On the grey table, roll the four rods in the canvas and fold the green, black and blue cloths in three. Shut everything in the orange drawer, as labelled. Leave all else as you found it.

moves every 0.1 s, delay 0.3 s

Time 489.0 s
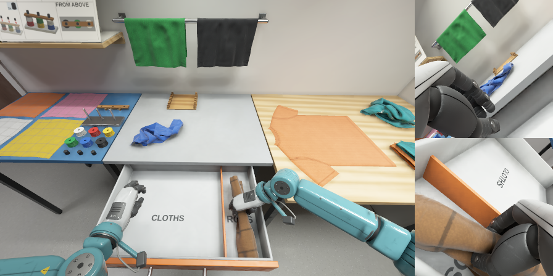C545 R532652303506600497400506508001t515542622i521558625m504558623e604590258 L448620305500582558499558418010t515465625i521441625m504440625e377576246 E500545

R499501505500502499500
R500500505500502499500
R500500506500502499500
R500500506500503499500
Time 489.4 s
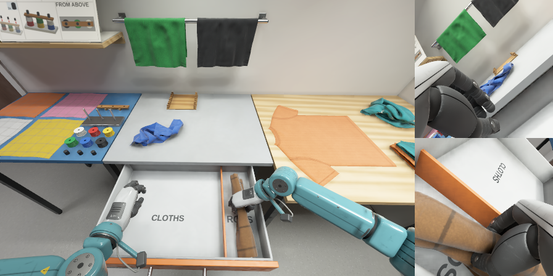C545 R532652306507600497401508511001t515542622i521558625m504557623e603591259 L448620305500582557499557418010t515465625i521441625m504440625e377576246 E500545

R500500505
R500500503
hold
hold
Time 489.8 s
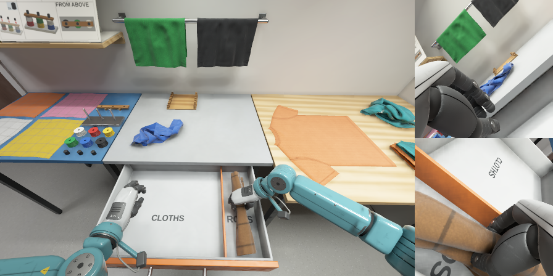C545 R532652308509600497401509514001t515542622i521558625m504557623e602591260 L448620305500582557499557418010t515465625i521441625m504440625e377576246 E500545

Ri500494498
R500500500501499499500t501502500i500497499m500502501
Rt500493501i500503500m500506501
R499501500501499499500t500487502i500507501m500508502
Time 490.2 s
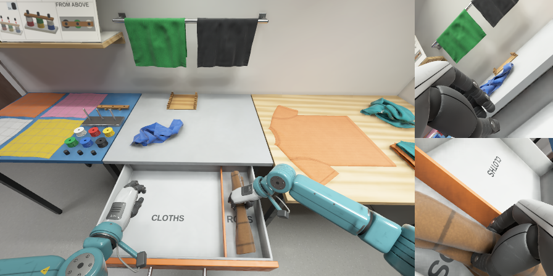C545 R532652309509600497401509514001t515542622i521558625m504557623e602591260 L448620305500582558499558418010t515465625i521441625m504440625e377576246 E500545

Rt500487501i500508500m500507501
R500500500500499500500t500492501i500504501m500501501
R500500500500498500500t500491500i500506500m500505500
Rt500491500i500509500m500509500
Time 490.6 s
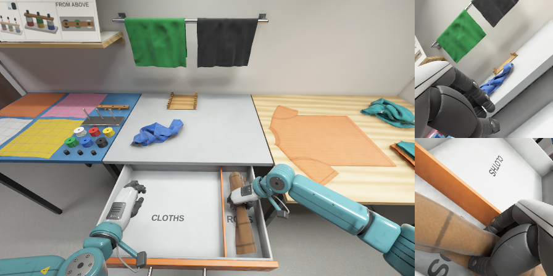C545 R532652309510599499401510513016t515532624i521563625m504564625e602591261 L448620305500582557499557418010t515465625i521441625m504440625e377576246 E500545

R499500500500499500500i500507500
R499500500500498500500
hold
R500500500500499500500t500499500i500502500m500501500
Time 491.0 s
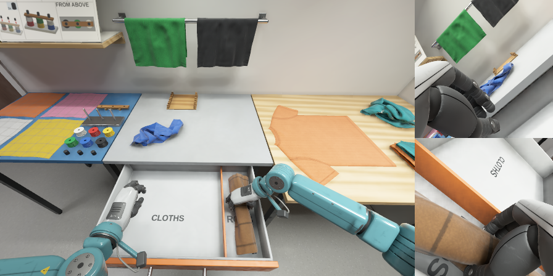C545 R532652309510599499401510511035t515521624i521572625m504572625e602591261 L448620305500582558499557418010t515465625i521441625m504440625e377576246 E500545

R500500500500499500500t500493500i500507500m500507500
R500500500500498500500t500492500i500509500m500508500
hold
R500500501500499500500
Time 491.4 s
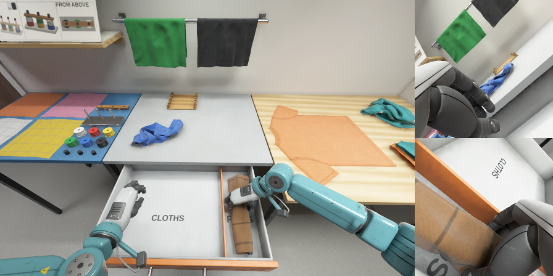C545 R531652309510599499401510509042t515518624i521575626m504575625e601591261 L448620305500582558499558418010t515465625i521441625m504440625e377576246 E500545

R499500501500499500500m500502500
R499500500
R499500500500499500500
hold
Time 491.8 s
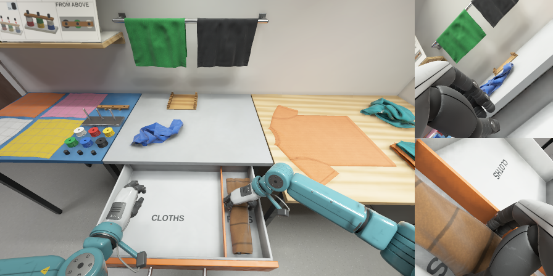C545 R531652309510599499401510507057t515511624i521583626m504582625e601591262 L448620305500582558499558418010t515465625i521441625m504440625e377576246 E500545

R499500499500499500500
Rm501503499
hold
hold
R499498500m501504500
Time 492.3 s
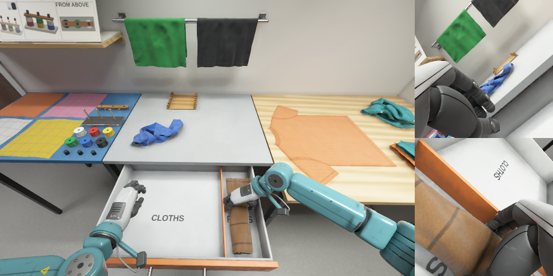C545 R531652309510599499401510506057t515511624i521583626m504582625e601591262 L448620305500582557499557418010t515465625i521441625m504440625e377576246 E500545

R500495500500499499500
R500493500
R501493499
R501492499m499500501
R500491500m499498500
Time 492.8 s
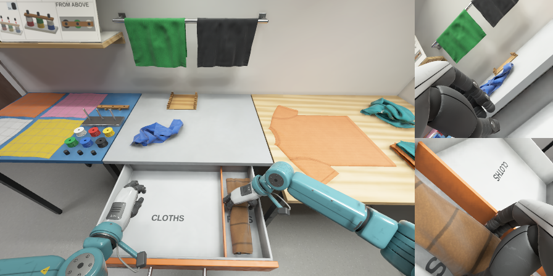C545 R532651309510599500401510505058t515511624i521583626m505585625e601590262 L448620305500582558499558418010t515465625i521441625m504440625e377577246 E500545

R500490500500499500500m499498500
R501489500
R501488500
R500487499
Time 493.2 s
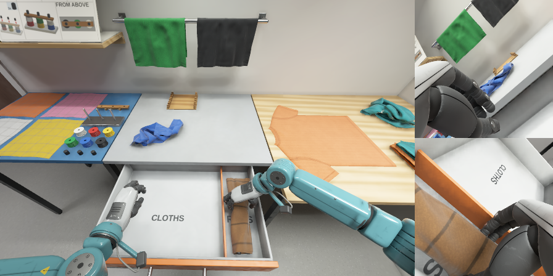C545 R532647309511599500401511505058t515511624i521583626m504585625e602589263 L448620305500582558499558418010t515465625i521441625m504440625e377576246 E500545

R501485498500502500500
R502483498500504501500
R503481497500504501500
R503480496500504501500
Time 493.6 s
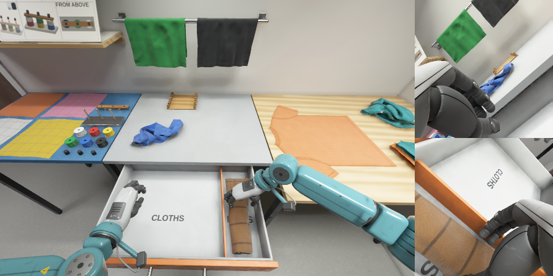C545 R532642308511599500401511504058t515511624i521583626m504584625e603588263 L448620305500582558499558418010t515465625i521441625m504440625e377576246 E500545

R503480495500505501500
R504480495500505502500
R503479495500505502500
R503480496500504501500
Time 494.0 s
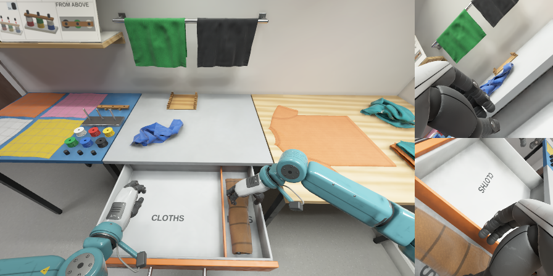C545 R533633307509600500401509511058t515511624i521583626m504584625e607585262 L448620305500582558499558418010t515465625i521441625m504440625e377576246 E500545

R502488498500503500500
R501496499
hold
hold
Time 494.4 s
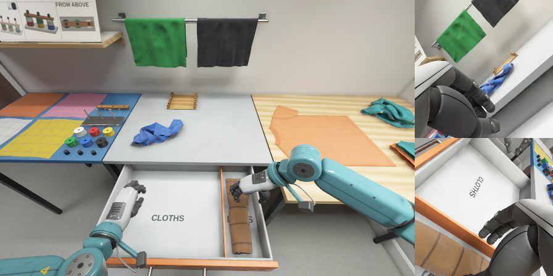C545 R534625305507600499402507518058t515511624i521583626m504584625e611582261 L448620305500582558499558418010t515465625i521441625m504440625e377576246 E500545

R504496501500505502500t500503500i500498499m500497500
R509492502501511503500t500509500i500492499m500492500
R512490501502513503500t500512500i500488500m500488500
R512490501502513503500t500511500i500488500m500488500
R511491502501513503500t500510500i500489500m500488500
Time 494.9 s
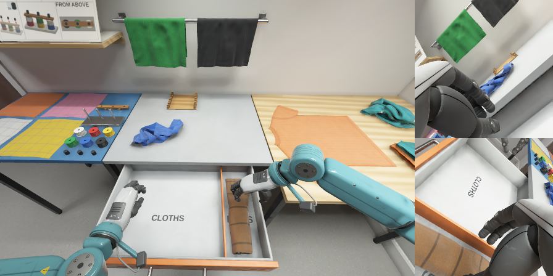C545 R535624305507600499403507522057t515511624i521583625m504583625e612581260 L448620305500582557499557418010t515465625i521441625m504440625e378576246 E500545

R511490502501513502500t500499500i500499500m501500500
R511490502501513502500t501504499i500497499m500499499
R511491501502513503500t500502500i500497500m500497500
R511491501502513503500m500496500
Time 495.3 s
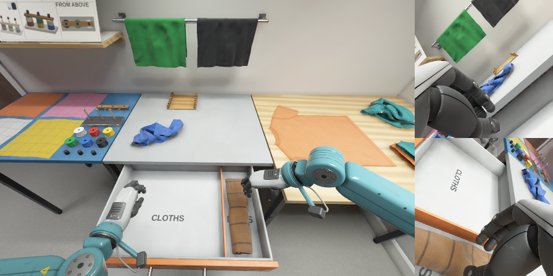C545 R540620306502600500409502540030t515524624i521569625m504569625e618579254 L448620305500582558499558418010t515465625i521441625m504440625e377576246 E500545

R512490501501513503500t500503501m500496501
R512490502501513503500t500502500m500499500
R511490502502513503500t501508498i500496499m500498499
R511491501502513502500t500502500i500499500m500499500
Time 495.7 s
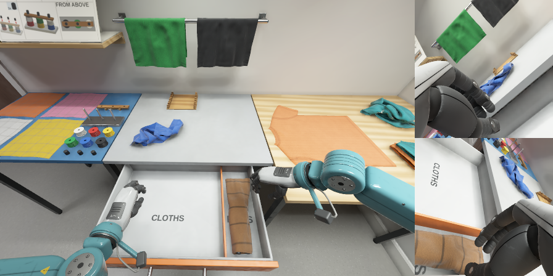C545 R545615307498600503418497558024t515526624i521565625m504566625e622575249 L448620305500582558499558418010t515465625i521441625m504440625e377576246 E500545

R510491501501512502500t500505499i500497500m500498500
R506494501500508502500t499498501i500502501m500500501
hold
Rm500501500
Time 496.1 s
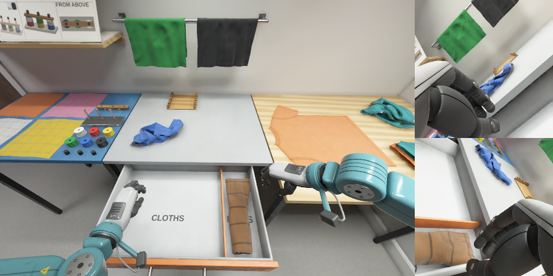C545 R550611307495600506431492572016t516532624i521562625m504564625e626571243 L448620305500582558499558418010t515465625i521441625m504440625e377576246 E500545

hold
Rt500499500 B499500500
B493501500
B480503500
B466505500
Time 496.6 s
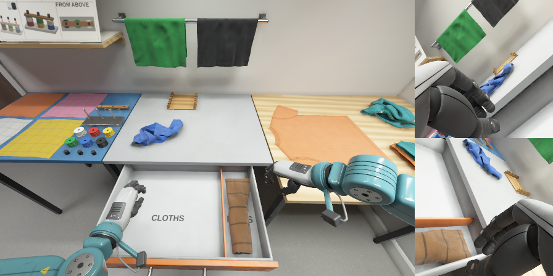C545 R551610308494600506437491577019t515530624i521564626m504564625e627570242 L448620305500582558499558418010t515465625i521441625m504440625e377576246 E500545

B455507500
B447508500
B443508500
B442508500
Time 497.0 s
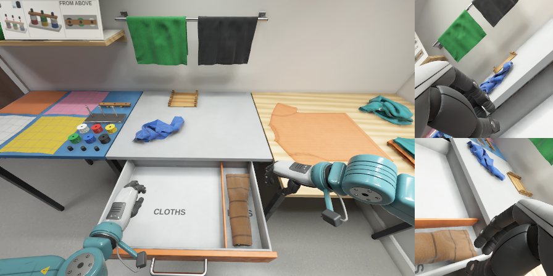C545 R551610307494600506437492577020t515529624i521564626m504564625e627570242 L448620305500582557499557418010t515465625i521441625m504440625e377576245 E500545

B445508500
B451508500
B461506500
B473504500
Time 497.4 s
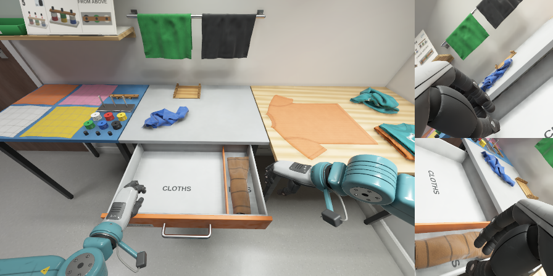C545 R551610308494600506437491577020t515529624i521564626m504564625e627570242 L448620306500582558499558418010t515465625i521441625m504440625e377577246 E500545

R501501502500500500500 B487502500
hold
hold
hold
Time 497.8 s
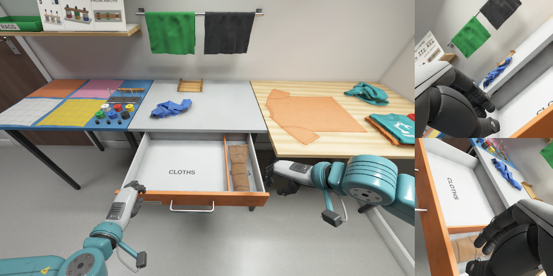C545 R551609308494600506437491577020t515529624i521564626m504564625e627570243 L448619306500582558499558418010t515465625i521441625m504440625e378577246 E500545

hold
hold
hold
R498498502503505501500 L501508501501500500500
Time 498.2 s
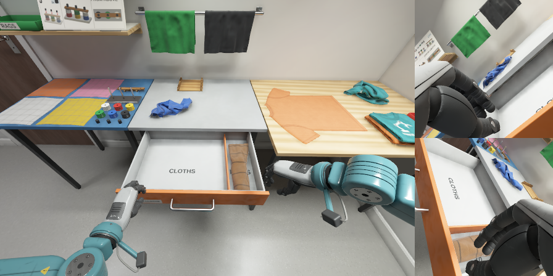C545 R551610308494600506437491577020t515529624i521564626m504564625e627570242 L448620305500582557499557418010t515465625i521441625m504440625e377576245 E500545

R495496503506510503500 L502516501502500500500
R494496503507512504500 L502520502503500500500
R494496504507512504500 L502520502503500500500
R494496504507512503500 L502520502503500500500
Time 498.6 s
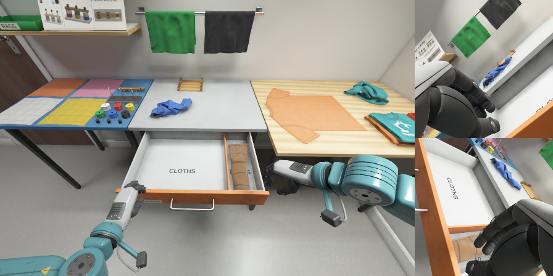C545 R551609308494599508439490579020t515529624i521564626m504564625e627570242 L448621306500582558499558418010t515465625i521441625m504440625e378577246 E500545

R494496504507512503500 L503519502503501500500
R494496505506511503500 L502519502503501500500
R496498503504507502500 L502517502503500499500
L501510501
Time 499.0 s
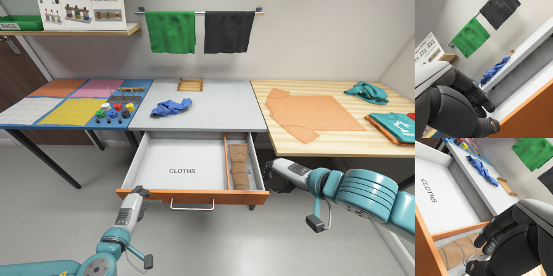C545 R548607310491598520455478587020t515529624i521564626m504564625e624577239 L449629307500579562499562421010t515465625i521441625m504440625e381582245 E500545

R500500500 L501503500500500500500
hold
hold
hold
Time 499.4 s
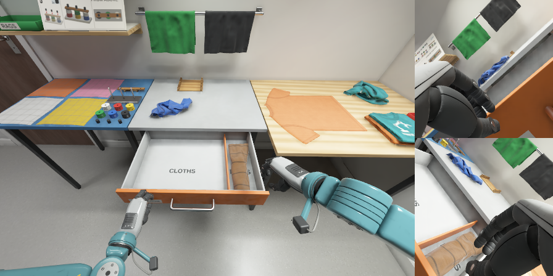C545 R546606312490596527465471589020t515529624i521564626m504564625e620583238 L450636307501576565499565424010t515465625i521441625m504440625e384586244 E500545

hold
hold
L500500501
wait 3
L500502501501500500500
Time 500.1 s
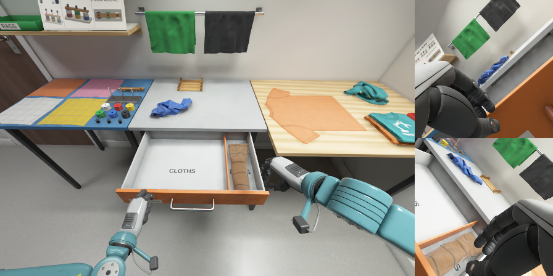C545 R546606312490596527465471589020t515529624i521564626m504564625e620583238 L450636308501577564499564423010t515465625i521441625m504440625e384586245 E500545

L500504503
L500504503501500500500e503501505
L500504503
L501505503501500500500
L501504504502500500500
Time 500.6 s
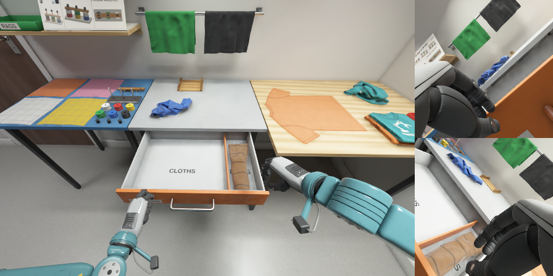C545 R546606312490596527465471589020t515529624i521564626m504564625e620583238 L450637308501576565499565424010t515465625i521441625m504440625e384586245 E500545

L501504504
L500505503501500500500
L500505503501500500500
L501504503501500500500
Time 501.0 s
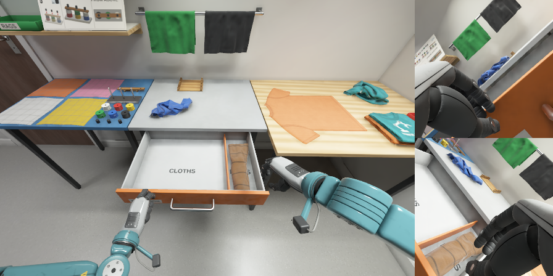C545 R546606312490596527465471589020t515529624i521564626m504564625e620583238 L451639310501575567499567425010t515465625i521441625m504440625e385587246 E500545

L501504503502500500500
L500505503
L500505503501500500500
L500505504501500500500
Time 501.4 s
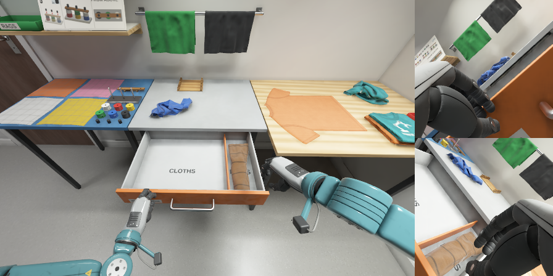C545 R546606312490596527465471589020t515529624i521564626m504564625e620583238 L451640311501574568499568426010t515465625i521441625m504440625e387588247 E500545

L500506505501500500500
L500506505
L501506506500500500500
L501504508501500500500
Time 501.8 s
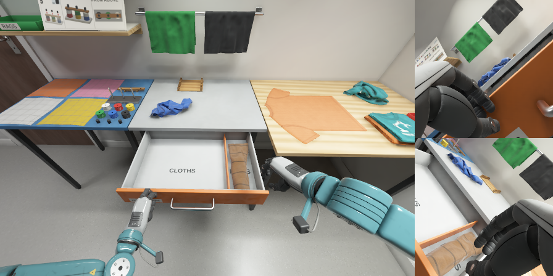C545 R546606312490596527465471589020t515529624i521564626m504564625e620583239 L451642313501572570499570428010t515465625i521441625m504440625e388589247 E500545

L500502510
L500501512m500498501
L500501515
L500500517
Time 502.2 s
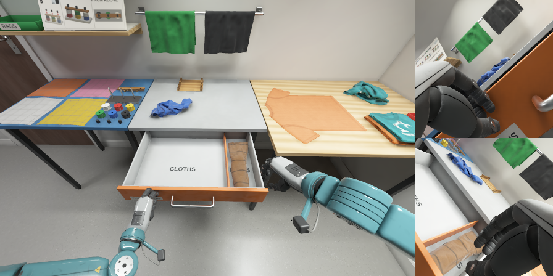C545 R546606312490596527465471589020t515529624i521564626m504564625e620583239 L451644315501571571499571429009t515465625i521441625m504442625e390591248 E500545

L500500519m500497502
L500500521
L500500523m500496502e505498513
L500500524m500496501
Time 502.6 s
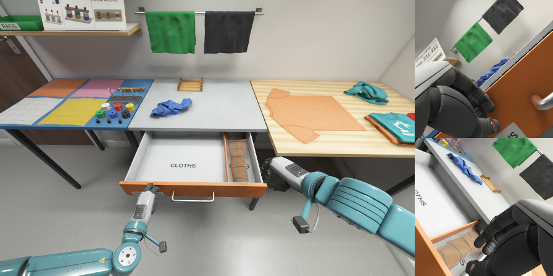C545 R546606312490596527465471589020t515529624i521564626m504564625e620583239 L451644320501570571499571430009t515466625i521441625m504442625e391591250 E500545

L500500524
L500500524
L500499524
L500500524
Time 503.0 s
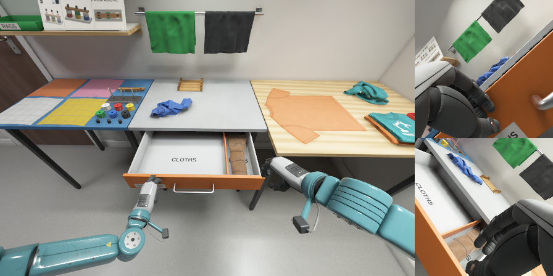C545 R546606312490596527465471589020t515529624i521564626m504564625e620583238 L451644329501570571499571430010t515466625i521441625m504441626e393591254 E500545

L500500524
L500500523m499496501e507498513
L500499523
L500499524
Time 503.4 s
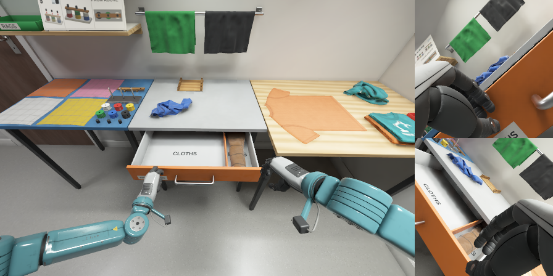C545 R546606312490596527465471589020t515529624i521564626m504564625e620583238 L452644339501571571499571429010t515466625i521441625m504442625e396591258 E500545

L500500524m500495501
L500500523
L500500523
L500500523
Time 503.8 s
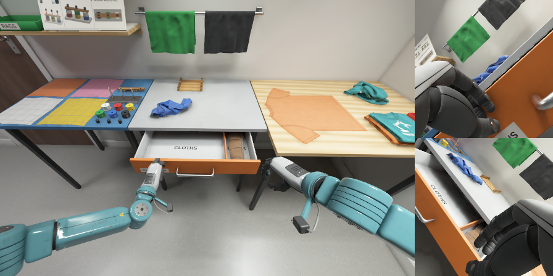C545 R546606312490596527465471589020t515529624i521564626m504564625e620583238 L452644349501571571499571429010t515466625i521441625m504442625e399590263 E500545

L500499523m500495502
L500499523e511496513
L500500523e512496514
L500500523m499496502
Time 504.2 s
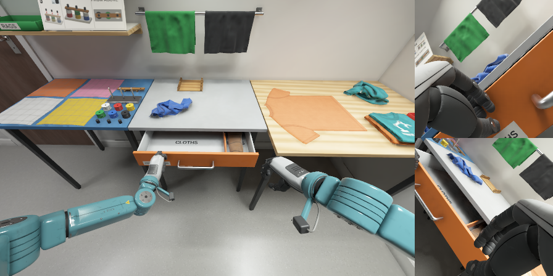C545 R546606312490596527465471589020t515529624i521564626m504564625e620583239 L452644359501571571499571429010t515466625i521441625m504441625e403590267 E500545

L500500522
L500500520
L500500519
L500500517m500497501
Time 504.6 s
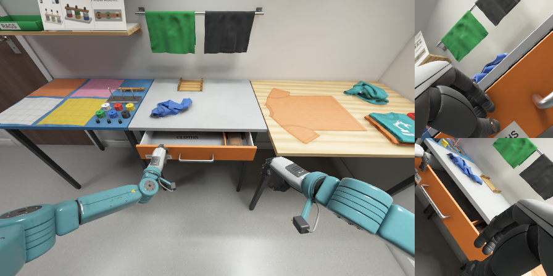C545 R546606312490596527465472589020t515529624i521564626m504564625e620583238 L452644368501571571499571429010t515466625i521441625m504440626e409589273 E500545

L500500514m500497501
L500500512
L500500511m500498500
L500500510
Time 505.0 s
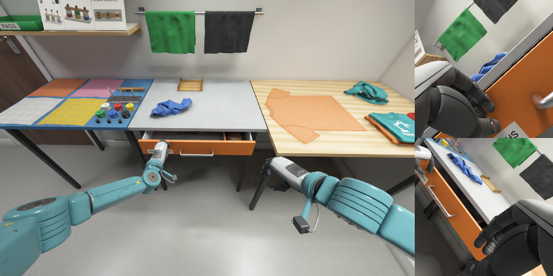C545 R546606312490596527465471589020t515529624i521564626m504564625e620583238 L452644376501571571499571429011t515466625i521441625m504440626e414589276 E500545

L500500508
L500500507
hold
Lm500497501
